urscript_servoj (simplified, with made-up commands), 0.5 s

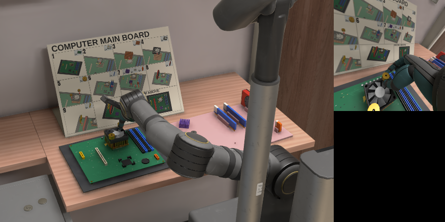R joints -95 65 -85 100 51 37 65, 530 248 942, 37 33 -87, 66 -75 0, 8, tips 6 26 102, 14 53 106, 5 38 53. Torso joints 502. Base. Camera -779 674 1831, 78 -34 -52, -40 -92 1
servoj([-1.6606, 1.1350, -1.4876, 1.7525, 0.8820, 0.6473, 1.1379])
rq_move(231)
set_thumb([0.006, 0.026, 0.102])
set_index([0.014, 0.053, 0.106])
set_middle([0.005, 0.038, 0.053])
set_torso([0.502])
set_base([0.000, 0.000, 0.0000])

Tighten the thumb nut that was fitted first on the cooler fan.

servoj([-1.6598, 1.1362, -1.4868, 1.7515, 0.8826, 0.6475, 1.1389])
rq_move(189)
set_thumb([0.012, 0.016, 0.104])
set_index([0.013, 0.062, 0.105])
set_middle([0.005, 0.037, 0.061])
